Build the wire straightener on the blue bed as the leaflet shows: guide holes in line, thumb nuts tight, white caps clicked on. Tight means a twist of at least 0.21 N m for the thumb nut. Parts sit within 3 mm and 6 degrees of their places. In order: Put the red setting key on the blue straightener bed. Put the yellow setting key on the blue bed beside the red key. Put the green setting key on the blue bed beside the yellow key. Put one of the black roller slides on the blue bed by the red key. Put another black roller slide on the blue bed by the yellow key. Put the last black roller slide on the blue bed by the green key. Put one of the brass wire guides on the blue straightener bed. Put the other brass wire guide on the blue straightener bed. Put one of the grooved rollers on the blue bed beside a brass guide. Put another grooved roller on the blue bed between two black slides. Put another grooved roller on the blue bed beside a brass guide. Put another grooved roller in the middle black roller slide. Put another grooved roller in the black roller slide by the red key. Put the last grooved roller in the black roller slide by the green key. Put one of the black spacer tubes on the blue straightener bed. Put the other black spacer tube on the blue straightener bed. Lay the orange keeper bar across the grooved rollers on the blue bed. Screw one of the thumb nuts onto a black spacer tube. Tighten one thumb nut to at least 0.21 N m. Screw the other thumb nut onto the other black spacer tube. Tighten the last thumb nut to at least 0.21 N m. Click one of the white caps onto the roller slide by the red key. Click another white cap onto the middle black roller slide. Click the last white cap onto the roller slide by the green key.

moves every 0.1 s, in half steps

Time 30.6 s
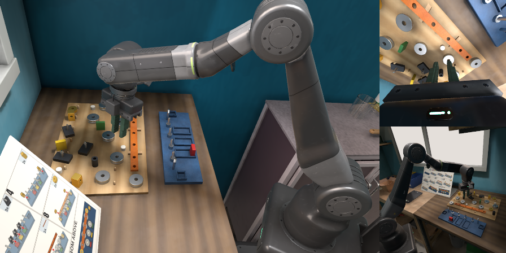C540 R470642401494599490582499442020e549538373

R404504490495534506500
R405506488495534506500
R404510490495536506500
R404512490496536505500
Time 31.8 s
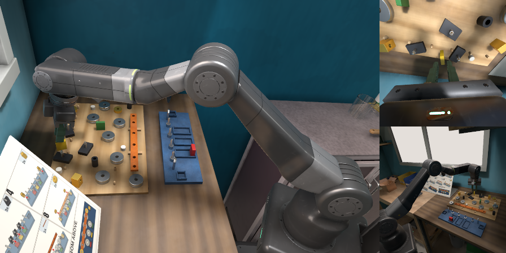C540 R430650397482598491545500411020e525566372

hold
R504510501500496500500
R504524501500494500500
R503530503
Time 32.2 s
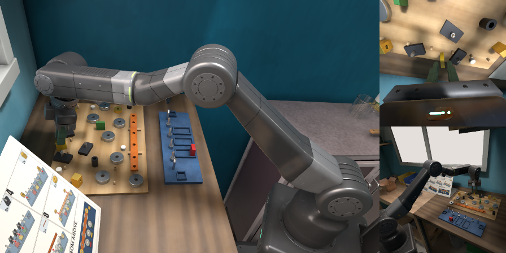C540 R430653397482598490548499412020e524567372

R502526501502498501500
R503514500
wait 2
R503498500500500500480
hold
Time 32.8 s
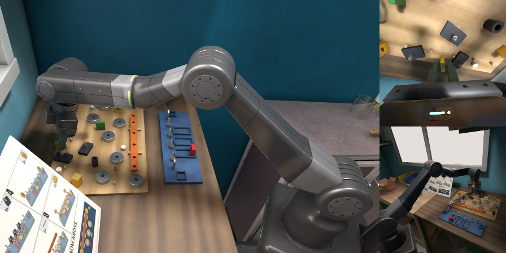C540 R430656397482598490548500412020e524568372

hold
hold
hold
hold
R502496501
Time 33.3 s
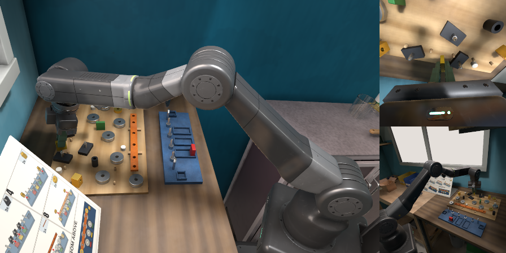C540 R430656397482598490548500412009e524568372

R502482501
R503464500
R504442501
R513432503500496500500
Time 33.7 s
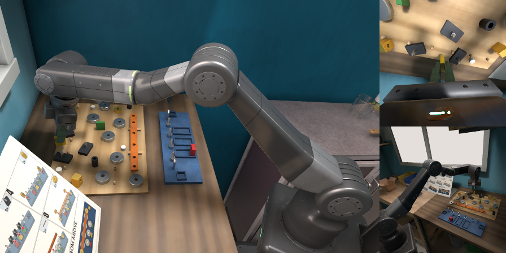C540 R431650397482598490548500412009e525565372

R543438510500484500500
R575450516500472500500
R596464523500466500500
R603476524498464499500
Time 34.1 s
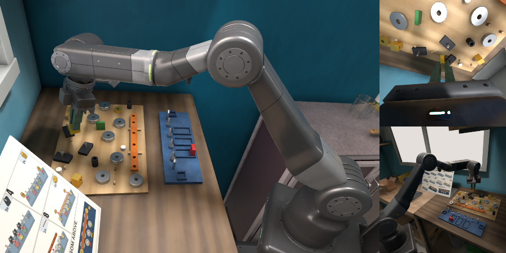C540 R444639400483598487563501422009e535552374

R604486525498464499500
R604490525500464500500
R607494525500464500500
R607496525501464498500
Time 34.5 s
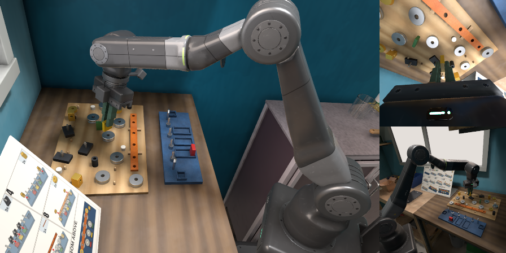C540 R466637405487598483581501441009e549539377

R607500525500462497500
R604502525500462497500
R606506526500464500500
R606508526500464500500
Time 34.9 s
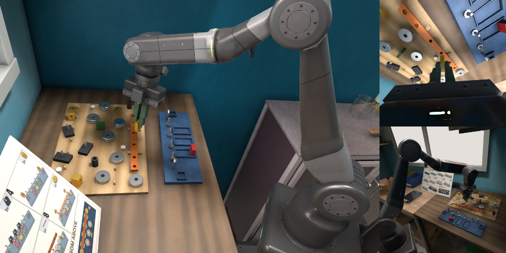C540 R488638411492598480594500465009e560532379

R606510526500464500500
R604512525501464498500
R604518525501464498500
R601522523501464498500
